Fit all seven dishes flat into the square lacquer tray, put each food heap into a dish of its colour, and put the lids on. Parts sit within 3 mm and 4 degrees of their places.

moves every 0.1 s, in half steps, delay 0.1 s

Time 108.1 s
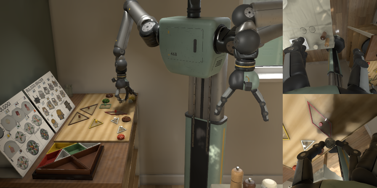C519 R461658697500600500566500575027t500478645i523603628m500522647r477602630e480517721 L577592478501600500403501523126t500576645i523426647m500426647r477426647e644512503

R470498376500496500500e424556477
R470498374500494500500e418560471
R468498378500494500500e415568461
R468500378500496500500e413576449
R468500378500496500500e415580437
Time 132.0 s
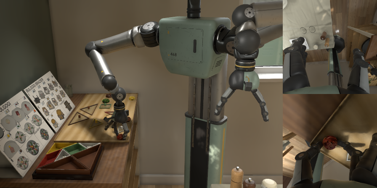C519 R464677611500600500433500574037t500472645i523603628m500527647r477601630e429571666 L577592478501600500403501523126t500576645i523426647m500426647r477426647e645512504

hold
hold
R502480502
R500458502
R494436498
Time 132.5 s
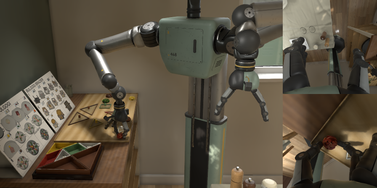C519 R464673611500600500433500574037t500472645i523603628m500527646r477601630e428569667 L577592478501600500403501523126t500576645i523426647m500426647r477426647e645512504

R486426488500502500500
R453444461500508500500e490468482
R423470435500514500500
R409488421502516500500
R405496417502520498500
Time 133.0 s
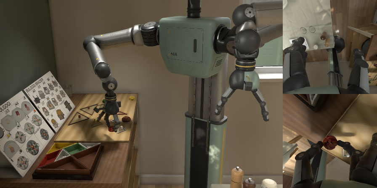C519 R449661599500600500440500580037t500472645i523603628m500527646r477601630e426563662 L577592478500600500403500523126t500576645i523426647m500426647r477426647e645512504

R407498419500522500500
R409498423500524502500
R409498423500524502500e495498428
R405496419498524500500
R405498419498524502500
